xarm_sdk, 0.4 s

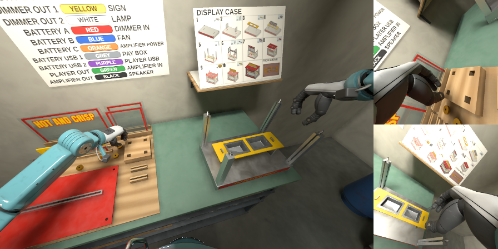R 439 -361 371, 0 0 -100, 100 0 0, 36, tips 15 21 124, 21 72 125, 4 72 126. L 515 311 143, 25 10 -96, -90 38 -20, 15, tips 15 -32 124, 21 -62 125, 4 -62 126. Base. Head 0 45. Camera 120 0 647, 71 0 -70, 0 -100 0
right.set_servo_cartesian([439.0, -360.5, 370.6, 180.0, -0.2, 90.1])
right.set_gripper_position(318)
right.move_thumb(14.8, 21.1, 124.4)
right.move_index(21.1, 71.9, 125.4)
right.move_middle(4.3, 72.2, 125.7)
left.set_servo_cartesian([514.9, 310.6, 142.6, -168.4, 11.0, -110.8])
left.set_gripper_position(130)
left.move_thumb(14.7, -32.2, 124.1)
left.move_index(21.0, -61.8, 125.3)
left.move_middle(4.1, -62.0, 125.5)
base.move(0.0, 0.0, 0.0)
head.move(0.1, 44.7)

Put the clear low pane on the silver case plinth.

right.move_thumb(14.9, 20.9, 124.4)
right.move_index(21.1, 71.2, 125.5)
right.move_middle(4.3, 72.3, 125.6)
left.set_servo_cartesian([515.8, 409.9, 124.7, -168.4, 7.0, -98.7])
left.move_thumb(14.8, -31.9, 124.2)
left.move_index(20.9, -61.3, 125.4)
left.move_middle(4.1, -61.9, 125.6)
head.move(0.2, 44.6)
